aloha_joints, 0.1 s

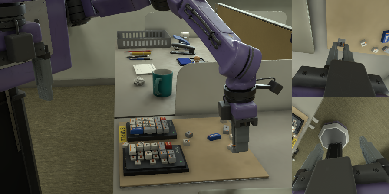R joints 152 47 47 124 -26 -93 85, 387 -174 270, 0 0 -100, 0 -100 0, 94. L joints 106 24 48 68 -49 -73 -89, 639 221 74, 11 7 -99, -58 81 -1, 16. Torso joints 689. Base. Camera 794 -404 466, -52 75 -40, 82 57 -1
[1.846, 0.426, 0.842, 1.185, -0.847, -1.268, -1.557, 0.17, 2.644, 0.814, 0.828, 2.165, -0.449, -1.615, 1.489, 1.00, 0.689, 0.000, 0.000, 0.000]

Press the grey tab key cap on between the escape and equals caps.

[1.982, 0.384, 0.696, 1.386, -0.779, -1.227, -0.966, 0.15, 2.645, 0.814, 0.828, 2.166, -0.450, -1.615, 1.489, 1.00, 0.689, 0.000, 0.000, 0.000]
